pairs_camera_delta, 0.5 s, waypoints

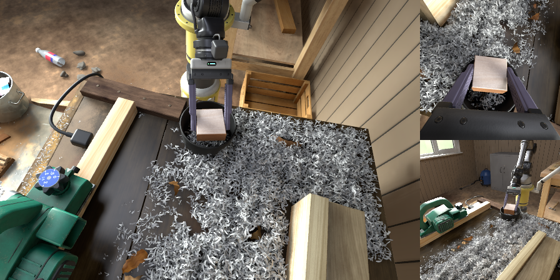R 1 -34 546, 0 96 28, -99 3 -10, 62. Camera 1320, 8 -49 -87

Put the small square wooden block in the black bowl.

position x=-6 y=+23 z=+40 rotation rx=+0.4 ry=+0.4 rz=-0.2 grip=-5
